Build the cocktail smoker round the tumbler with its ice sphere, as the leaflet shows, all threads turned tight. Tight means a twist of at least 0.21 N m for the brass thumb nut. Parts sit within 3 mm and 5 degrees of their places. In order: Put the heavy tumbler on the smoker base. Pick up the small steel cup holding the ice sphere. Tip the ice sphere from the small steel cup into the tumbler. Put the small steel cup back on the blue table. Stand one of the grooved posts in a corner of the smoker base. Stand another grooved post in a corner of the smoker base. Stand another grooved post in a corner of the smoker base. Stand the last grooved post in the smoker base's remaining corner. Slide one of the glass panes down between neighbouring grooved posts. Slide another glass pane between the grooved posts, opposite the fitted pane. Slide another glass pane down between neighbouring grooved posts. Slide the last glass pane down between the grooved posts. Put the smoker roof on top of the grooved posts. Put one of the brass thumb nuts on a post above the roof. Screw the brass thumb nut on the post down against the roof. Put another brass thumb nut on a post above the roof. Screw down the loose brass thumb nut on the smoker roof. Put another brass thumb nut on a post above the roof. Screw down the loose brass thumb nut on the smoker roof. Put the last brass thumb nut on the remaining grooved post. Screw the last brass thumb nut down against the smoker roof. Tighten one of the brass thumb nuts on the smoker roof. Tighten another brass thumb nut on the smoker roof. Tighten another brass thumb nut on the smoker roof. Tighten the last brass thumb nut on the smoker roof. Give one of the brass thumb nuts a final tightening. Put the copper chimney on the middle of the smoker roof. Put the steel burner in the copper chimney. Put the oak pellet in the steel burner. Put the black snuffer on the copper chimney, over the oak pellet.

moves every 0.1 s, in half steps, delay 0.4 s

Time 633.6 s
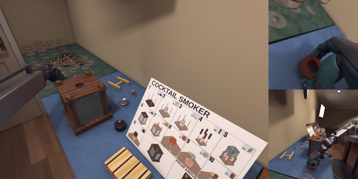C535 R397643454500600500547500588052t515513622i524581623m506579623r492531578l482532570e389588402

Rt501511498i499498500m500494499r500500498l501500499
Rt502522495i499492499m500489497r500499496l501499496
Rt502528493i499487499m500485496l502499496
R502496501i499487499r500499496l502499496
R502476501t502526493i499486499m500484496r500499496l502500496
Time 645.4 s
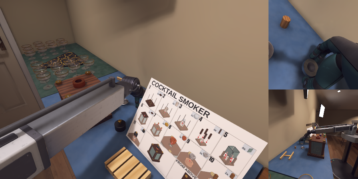C535 R509645420500600500562500579044t515517622i524579623m506573623r492531578l482532570e483590375

Rt499500500i500496500
Ri500496500
Ri500495500
Ri500497500
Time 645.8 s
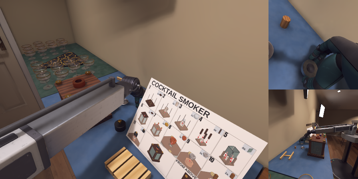C535 R509645420500600500562500579038t515517622i524572623m506570623r492531578l482532570e483590375

Rt501513497i499496499m500494498r500500498
Rt502522495i498493499m500490497r500499496l501499497
R501498498t502519496i499494499m500492498l502499496
R501478498t502519495i499491498m500491497r500499496
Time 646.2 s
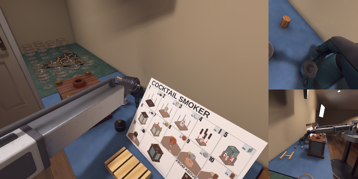C535 R509645420500600500562500579038t514516623i524569623m506570623r492531578l482532570e483590375

R503454500t502519495i499490497m500490496r500499496l502500496
R503430500i498490498r500499496l501499496
R500414500r500499496l501499496
R498400499m499490497r500499496l501499496
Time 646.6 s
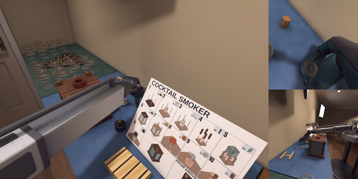C535 R509643420500600500562500579034t515520622i524570623m506569623r492530575l483531566e483588375

R497396498t501522494i499489497m499489496r500499496
R485400496500498500500t502524493i499487497m499487496r500499496
R470402493500494500500t502527492i498486497m500486495r500499496l500501499
R448412489500492500500r500500496l500501499
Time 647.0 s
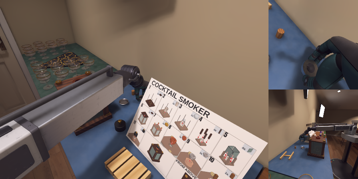C535 R509625421500600500562500579034t515520622i524569623m506569623r492529571l484530561e482573375

R431424485500490500500t502527491l500501499
R419442484499490502500r500500497l500501499
R411456482499488502500
R405462480500486500500
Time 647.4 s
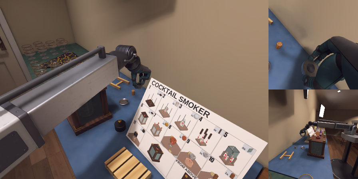C535 R502604419500600500559500581034t515520622i524569623m506568623r492528567l483530559e477555372

R402464481500486500500r499501498
R403466482499488502500
R403468482499488502500
R405466480499486502500
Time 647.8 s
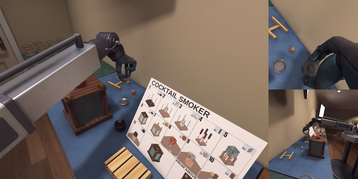C535 R483594415500600500552500586034t515520622i524569623m506569623r492528565l483531557e461545367

R405466480499486502500
R405466480500486503500
R405468480500486503500
R413480482500488500500
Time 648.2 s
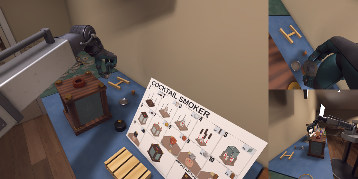C535 R461586411500600500543500590034t515520622i524569623m506569623r492529564l483531557e444539361

R425498486500490500500
R452520491499494502500
R481536495499496502500t501523493i499488497m500488496r500500498l501500500
R498528499t500520495i499489498m500489497
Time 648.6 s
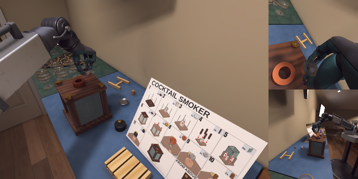C535 R440580407501600500534500594034t515520622i524569623m506569623r492529564l483531557e428534356

Rt500518495i499490498m500490497
Ri498491498
hold
R503500500t502519495
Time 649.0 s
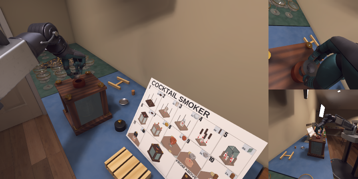C535 R433585406500600500531500595034t515520622i525569623m506569623r492529564l483531556e423539354

R504504501
R503510502
R505512504
R506510502
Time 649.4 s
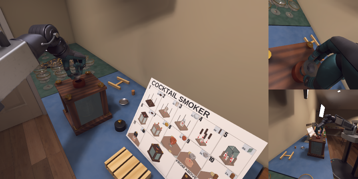C535 R433585406500600500531500595034t514520622i524569623m506569623r492529564l483531556e423539354

R504510501
R504510501
R504510501
R503510500
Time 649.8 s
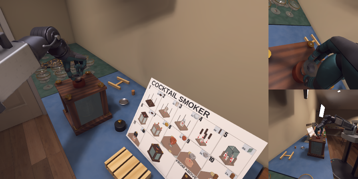C535 R434587407500600500531500595034t514520622i524569623m506569623r492529564l483531556e424541355

R503510500
R503510500
R503510500
hold
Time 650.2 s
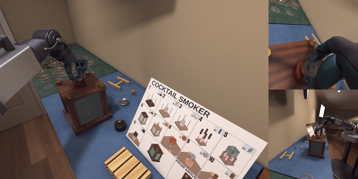C535 R434590407500600500531500595034t514520622i524569623m506569623r492529564l483531556e424543355

R503500500t503521495i498489498m500488496
hold
hold
Rt502522494
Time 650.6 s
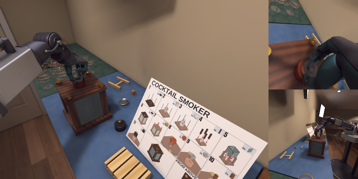C535 R434591407500600500531500595034t514520622i524569623m506569623r492529564l483531556e424544355

hold
hold
Rt501515497i499493499m500493498r500500499
Rt500503500i500498500m500498500r500500499
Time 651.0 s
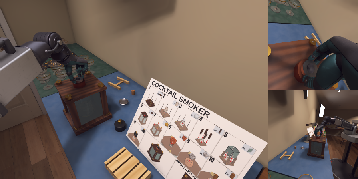C535 R434591407500600500531500595034t515520622i524569623m506569623r492529564l483531556e424544355

Rt500499500i500501500m500501500r499500500l499500500
Rr499500500l499500500
Rt500500499i500501500m500501500r499500500l501500500
Rt500500499i500501500m500502500r501500500l501500500
Rt500497500i500504500m500505500r501500500
Rt500494500i500509500m500512500r500500503l500501504
Rt500492500i500511500m500516499l500500506
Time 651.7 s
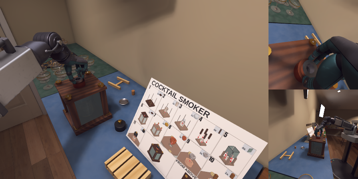C535 R434591407500600500531500595038t515517622i524570623m506570623r492529564l482531556e424544355

Ri500510500m500511500r499501509l500500510
Rt500498500m500504500r500501506l500499508
Rt500501500r500501504l500501508
Rr500501503l500501506
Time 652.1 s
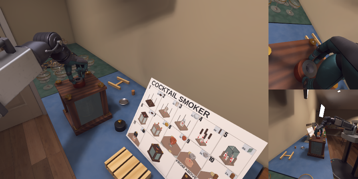C535 R434591407500600500531500595049t515513622i524576623m506577623r492529566l483531558e424544355

Rr499501503l500502504
R501496498r499501503
R501484498l500501502
R503476500r500501501
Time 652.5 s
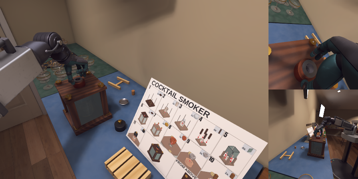C535 R434591407500600500531500595059t515510622i524584623m506584623r492530574l482531567e424544355

R502484501
R502494501
hold
hold
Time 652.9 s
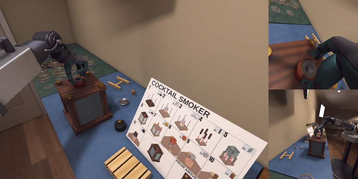C535 R434589407500600500531500595058t515511622i524584623m506584623r491531577l481532570e424542355

hold
hold
R504500501
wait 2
R504490498i500501500m500499500
R504480498t500503500i500498500m500496500
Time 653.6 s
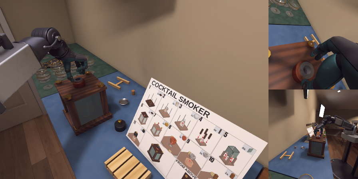C535 R434588407500600500531500595058t515511622i524584623m506584623r491532578l481532571e424541355

R503476500t500506500i500494500m500492500
R503480500t500510500i500490500
R503488500t500509500i500491500m500495500
Rt500501501i500503500m500499500
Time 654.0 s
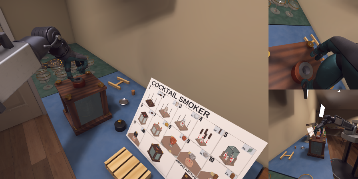C535 R434586407500600500531500595058t515511622i524584623m506583623r491532578l481532571e424539355

Rt500503499i499499499m500494499r500499499l501500499
Rt500494500i500497500m500498500r500499500l501500500
Rt500498500m500498500
Rt500501500i500497500 B502502500
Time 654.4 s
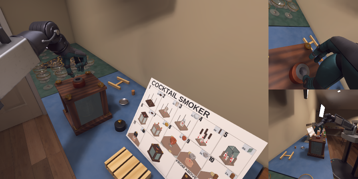C535 R434583407500600500531500595041t515520622i524576623m506576623r491532578l481532571e424537355

Rt500507499i499498499m500497499r500500499 B509510500
Rt500501500i499500500m500499500 B520521500
Rt500501500 B530530500
Rt500504500i500499500m500499500 B533533500
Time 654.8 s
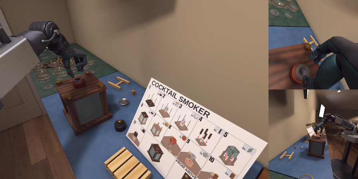C535 R434583407500600500531500595041t515517622i524573623m506573623r491531578l482532570e424537355

Rt500501500i501500500m500501500 B532532500
Rt500501500 B525525500
R502496494 B513514500
hold
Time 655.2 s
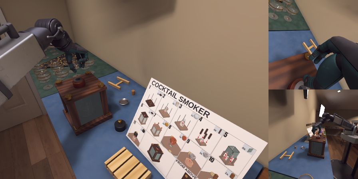C535 R432583423500600500531500595036t515521622i523573623m506572623r491531578l482532570e422537371

hold
hold
hold
hold
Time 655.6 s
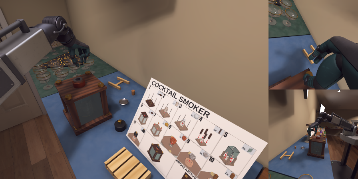C535 R431583433500600500531500595035t515522622i524573623m506573623r491531578l482532570e421537380

hold
hold
R524508505500498500500
R545516514500496500500
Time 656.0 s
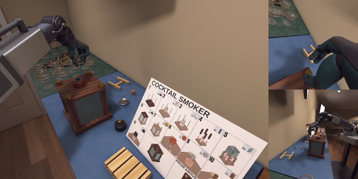C535 R431583432500600500531500595035t515522622i524573623m506573623r491531578l482532570e421537381

R567526521500496500500
R581532526500494500500
R591538529500494500500
R595538530500494500500
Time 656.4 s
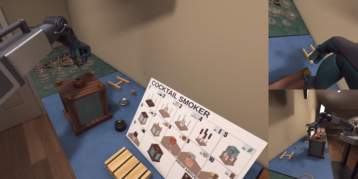C535 R435585434500600500529500596035t515522622i524573623m506573623r491531578l482532570e425538382

R595540530500492500500
R597538531503492500500
R595540530502494501500
R598540529500494500500
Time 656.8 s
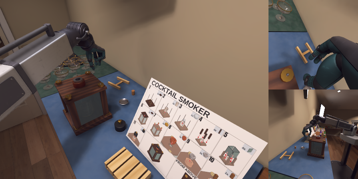C535 R453593440500600499525501597035t515522622i524573623m506573623r491531578l482532570e442545389

R595542530501492498500
R594546529501492498500
R582558524500494500500
R569570522500496500500
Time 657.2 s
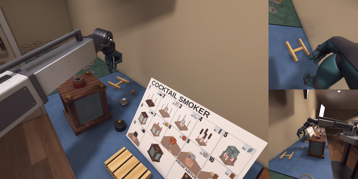C535 R474601447499600499519501598035t515522622i524573623m506573623r491531578l482532570e462552396

R552580514501496498500
R533582510
R518570503
R507554500
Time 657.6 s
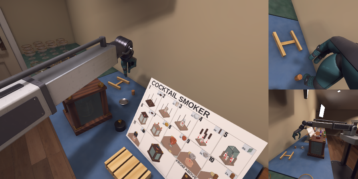C535 R492614452499600499515501599035t515522622i524573623m506573623r491531578l482532570e479563403

R503528500
hold
hold
hold
